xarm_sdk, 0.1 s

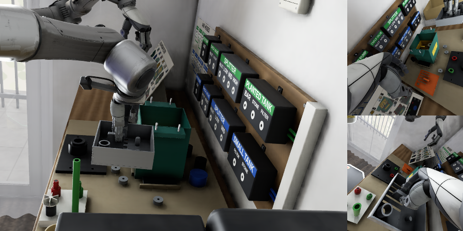R 539 -193 225, 0 0 -100, 6 100 0, 7, tips 17 38 134, 26 61 135, 6 61 135, -11 45 61. L 572 269 316, -7 5 -100, -82 57 9, 42, tips 14 -21 134, 26 -79 135, 7 -80 136, -11 -43 71. Base. Camera 516 -941 623, 18 90 -40, 98 -13 14
right.set_servo_cartesian([538.9, -193.3, 225.0, 179.9, -0.1, 176.4])
right.set_gripper_position(56)
right.move_thumb(16.5, 37.9, 133.6)
right.move_index(26.1, 60.8, 135.3)
right.move_middle(6.2, 61.2, 134.9)
right.move_ring(-11.1, 45.5, 61.3)
left.set_servo_cartesian([572.4, 269.3, 316.5, 174.7, 0.1, -124.9])
left.set_gripper_position(343)
left.move_thumb(13.8, -21.5, 134.2)
left.move_index(26.0, -79.4, 135.2)
left.move_middle(6.6, -79.7, 135.7)
left.move_ring(-10.7, -43.1, 71.3)
base.move(0.0, 0.0, 0.0)

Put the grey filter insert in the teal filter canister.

right.set_servo_cartesian([548.8, -180.9, 266.4, 180.0, -0.1, 165.6])
right.set_gripper_position(0)
right.move_thumb(18.3, 55.9, 127.1)
right.move_index(23.6, 52.4, 131.7)
right.move_middle(5.8, 52.6, 130.6)
right.move_ring(-11.1, 45.8, 60.6)
left.set_servo_cartesian([572.0, 269.3, 316.5, 174.8, 0.0, -124.9])
left.set_gripper_position(341)
left.move_thumb(13.6, -21.3, 134.1)
left.move_ring(-10.7, -43.0, 71.3)
